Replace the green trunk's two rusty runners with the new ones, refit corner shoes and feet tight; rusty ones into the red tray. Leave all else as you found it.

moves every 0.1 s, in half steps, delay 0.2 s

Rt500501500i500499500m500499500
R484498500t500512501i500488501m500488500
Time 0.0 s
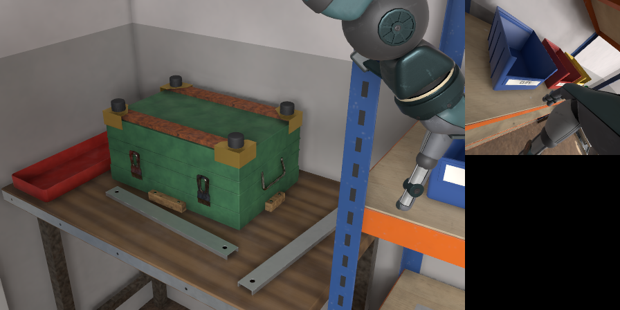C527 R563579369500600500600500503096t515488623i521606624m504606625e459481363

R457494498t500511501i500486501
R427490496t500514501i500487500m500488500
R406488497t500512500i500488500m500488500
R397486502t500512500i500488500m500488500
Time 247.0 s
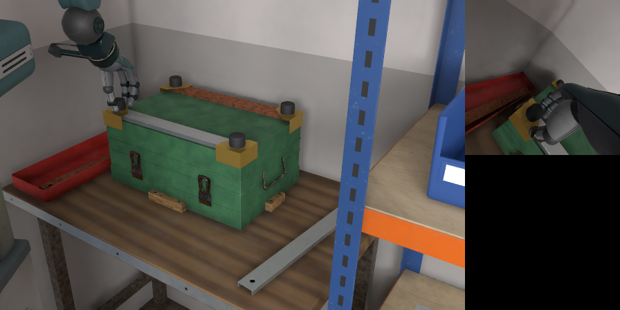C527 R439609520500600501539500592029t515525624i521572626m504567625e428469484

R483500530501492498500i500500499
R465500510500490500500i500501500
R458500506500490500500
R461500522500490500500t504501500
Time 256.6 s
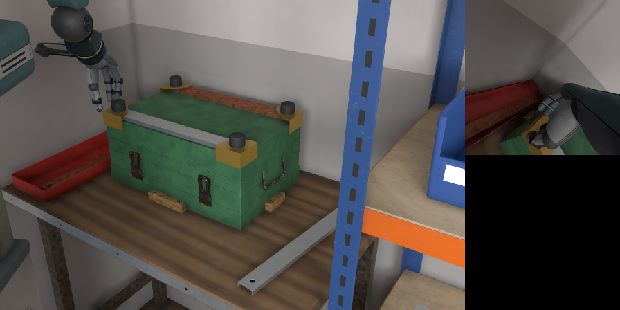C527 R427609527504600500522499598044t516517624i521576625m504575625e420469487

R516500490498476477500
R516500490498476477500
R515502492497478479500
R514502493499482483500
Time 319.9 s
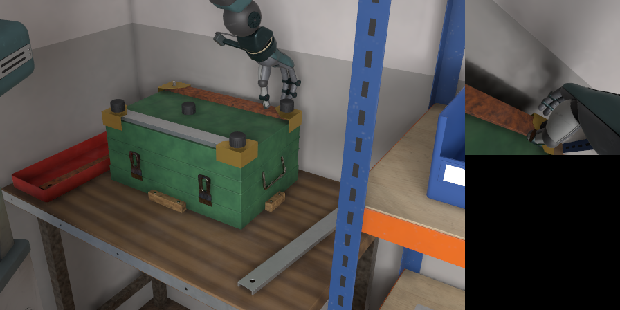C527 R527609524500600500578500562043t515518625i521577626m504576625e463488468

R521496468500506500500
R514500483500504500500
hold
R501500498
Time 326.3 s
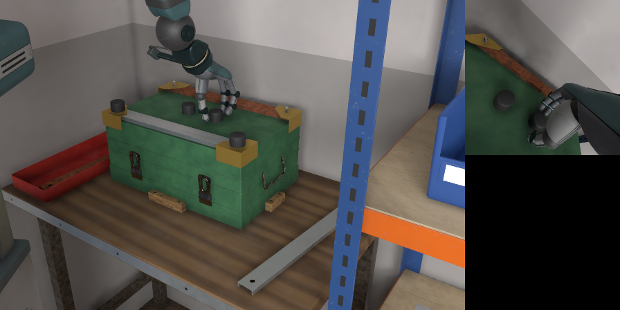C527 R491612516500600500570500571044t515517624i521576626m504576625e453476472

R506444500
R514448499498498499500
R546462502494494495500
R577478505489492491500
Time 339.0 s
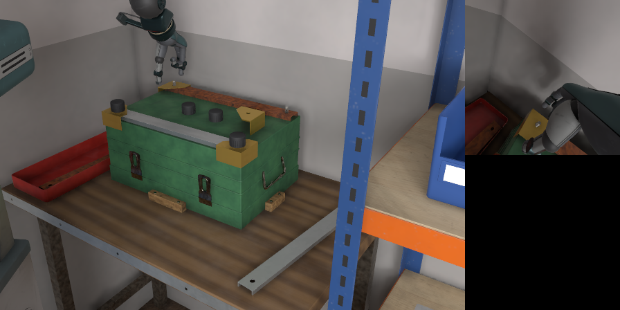C527 R461608566487599505557503582050t515502624i515591626m506544574e433484491

R500526500
R501516498
hold
R500500500
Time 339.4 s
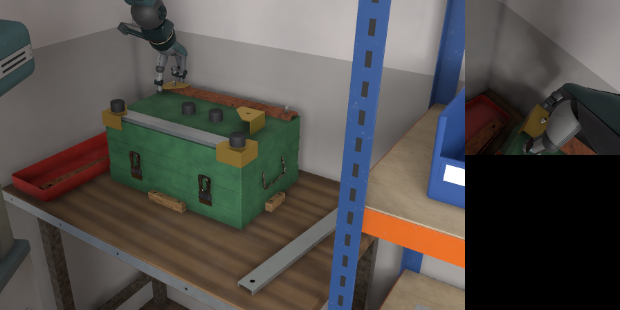C527 R461614566487599505557504582050t515502624i515591626m506544574e433489492

hold
Rt500506500i500496499
Ri500490499
Rt500506500i500491500
Rt500505500
Rt500505500i500499500
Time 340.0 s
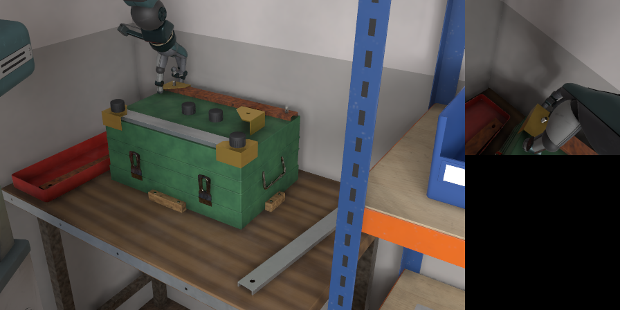C527 R461614566487599505557503582042t515507624i515584625m506544574e433489492

Rt501500500
Rt500503500i500495500m500500499
Rt500505500i500493500m500500497
Rt500506500i501493500
Ri501493500m500500497
Rm500500497
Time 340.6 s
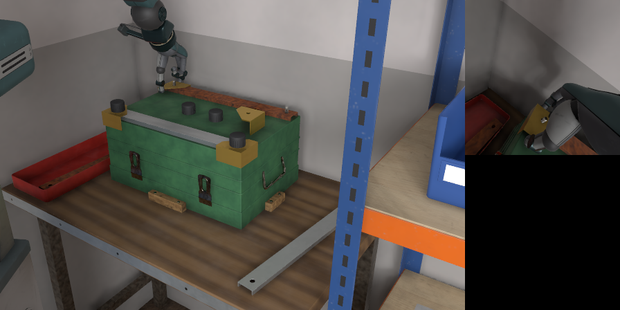C527 R461614566487599505557503582038t515510624i515582625m506544572e433489492

Rm500500497
Rm500500497
hold
R500492500m500500497
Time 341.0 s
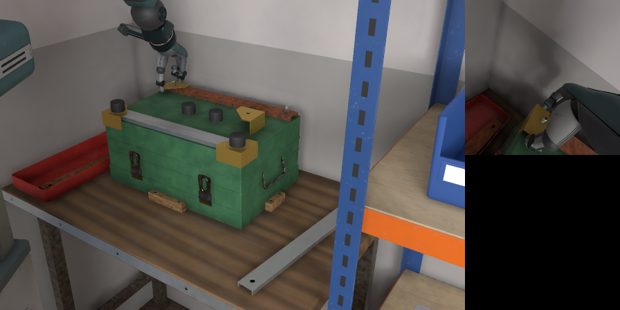C527 R461614566487599505557503582038t515510624i515582626m506544569e433489492

R500482500
R500476500
R500472500
R500464500
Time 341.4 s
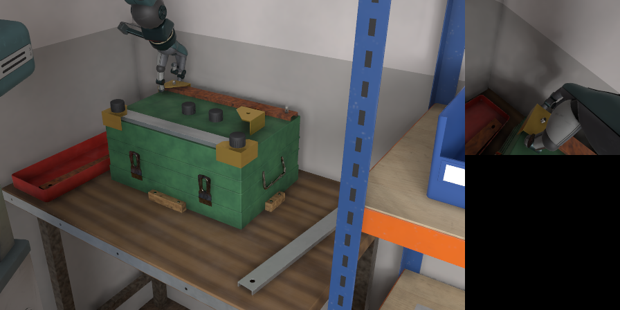C527 R461611566487599505557503582038t515510624i515582626m506544565e433486491

R500454497
R496454486
R493462474
R490476444500502500500
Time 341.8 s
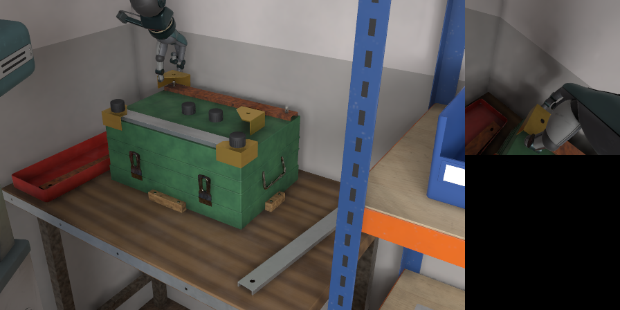C527 R461604566487599505557503582038t515510624i515581626m506544565e432479489

R486492417500504500500
R482498404500506500500
R481502411
R483512436
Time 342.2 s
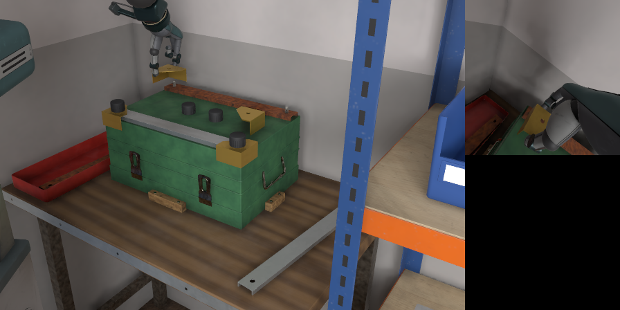C527 R458600553488599505559503581038t515510624i515581626m506544565e431470483

R491522461499502502500
R497530482
R500532494
R500528500
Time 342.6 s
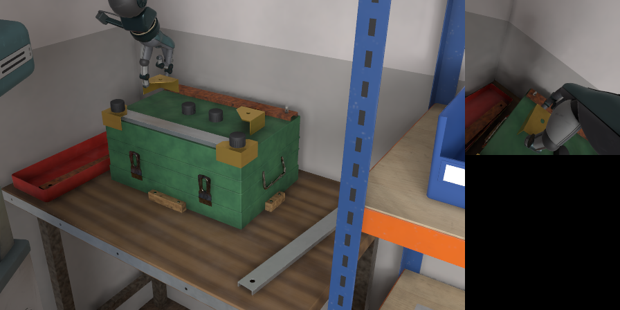C527 R455603541488599505560503580038t515510624i515581626m506544565e432470482

R500522500
R501512498
hold
Rt501507500i500494499m500501500
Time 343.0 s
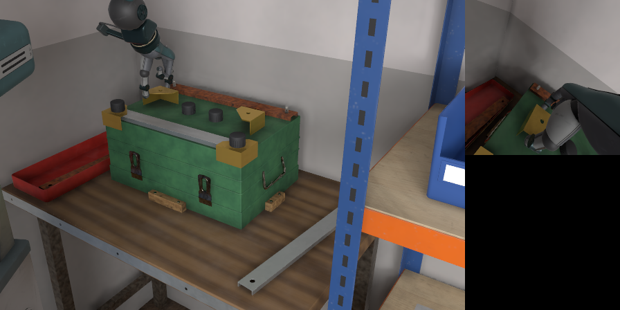C527 R455608540487599505560504580038t515510624i515581626m506544565e433473484

Ri500495499
Rt500503500i500497500
Rt499500500i500499500m500499500
Rt499498500i500501500m500499500
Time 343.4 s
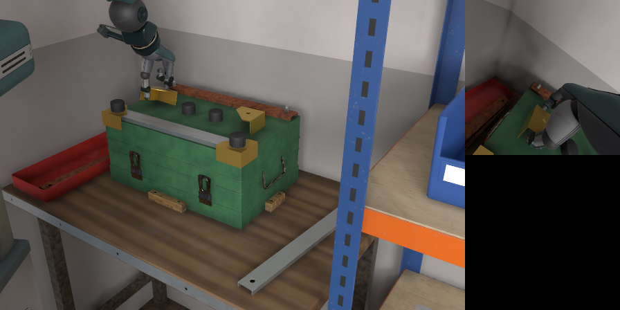C527 R456608540487599505560503580031t516514624i515577625m506545565e433473484

Rt500496500i501503500
Rt500494500i500505500
R500500500t500483500i500518500m500500504
Rt500481500i500520500m500500506
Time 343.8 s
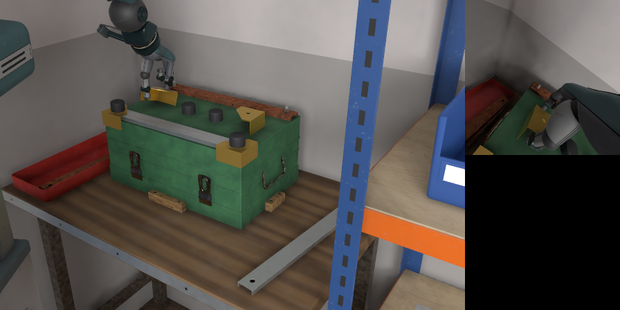C527 R456608540488599505560503580035t515512624i516580625m506544565e433473484

Rm500500506
Rm500500505
Rt500501500
Rt500501500m500500502
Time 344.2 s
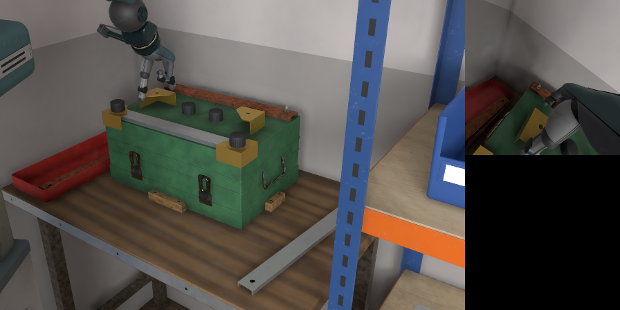C527 R456608540487599505560503580065t515492624i515601625m506543571e433473484

hold
hold
R500482500
R500466500
R500458500
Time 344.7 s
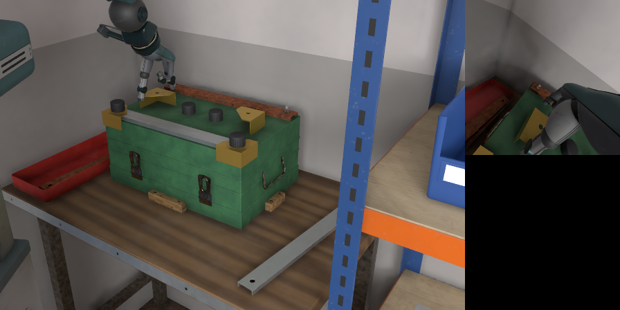C527 R456608540487599505560504580064t515493624i516601625m506543574e433472484

R498462499
R500474500
hold
hold
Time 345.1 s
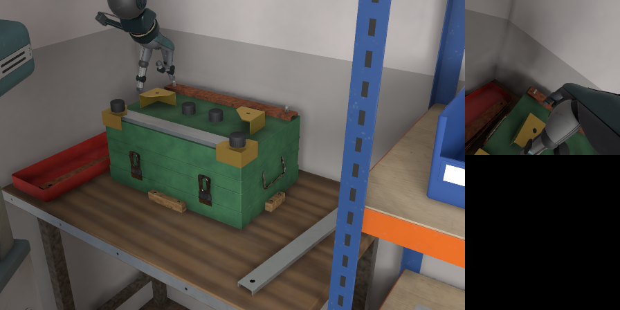C527 R455600540488599505560503580064t515493624i516601625m506543574e431466480

hold
Rm500500501
Rt500499500i501501500m499501512
Rt500497499i503503499m499511532
Rt500496499i505505499m498539546
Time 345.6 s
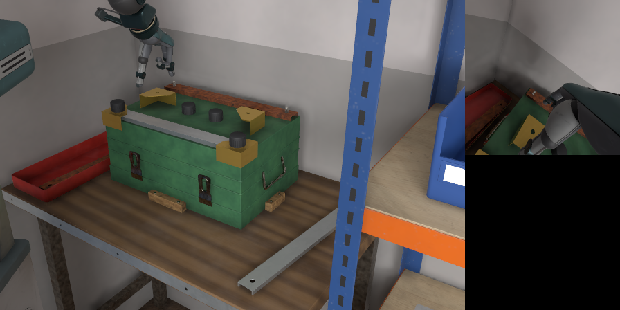C527 R455599540487599505560503580064t515493624i516601625m506543575e431466480

Rt500496499i503505499m499559537
Ri503504499m499544519
Rm500525502
Rm500511499
